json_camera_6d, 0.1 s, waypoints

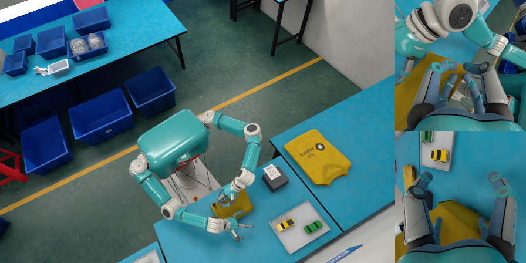R 252 523 1325, 78 23 58, -62 19 76, 122, tips 0 -68 123, 68 0 123, 0 68 123, -68 0 123. L 125 374 1261, -53 71 47, -70 -4 -72, 19, tips 0 16 123, 16 0 123, 0 -16 123, -16 0 123. Base. Camera 1522, -12 -53 -84
{"right": {"position": [0.252, 0.523, 1.325], "rotation": [-0.062, 0.955, -0.291, -0.624, 0.191, 0.758], "gripper": 0.122, "thumb": [0.000, -0.068, 0.123], "index": [0.068, 0.000, 0.123], "middle": [0.000, 0.068, 0.123], "ring": [-0.068, 0.000, 0.123]}, "left": {"position": [0.125, 0.374, 1.261], "rotation": [0.487, 0.706, -0.514, -0.696, -0.042, -0.717], "gripper": 0.019, "thumb": [0.000, 0.016, 0.123], "index": [0.016, 0.000, 0.123], "middle": [0.000, -0.016, 0.123], "ring": [-0.016, 0.000, 0.123]}, "base": [0.000, 0.000, 0.000]}

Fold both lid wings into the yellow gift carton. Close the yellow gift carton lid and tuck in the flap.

{"right": {"position": [0.248, 0.518, 1.327], "rotation": [-0.063, 0.954, -0.292, -0.624, 0.191, 0.758], "gripper": 0.122, "thumb": [0.000, -0.067, 0.123], "index": [0.068, 0.000, 0.123], "middle": [0.000, 0.068, 0.123], "ring": [-0.068, 0.000, 0.123]}, "left": {"position": [0.120, 0.363, 1.281], "rotation": [0.419, 0.693, -0.587, -0.742, -0.111, -0.661], "gripper": 0.012, "thumb": [0.000, 0.012, 0.123], "index": [0.012, 0.000, 0.123], "middle": [0.000, -0.012, 0.123], "ring": [-0.012, 0.000, 0.123]}, "base": [0.000, 0.000, -0.001]}
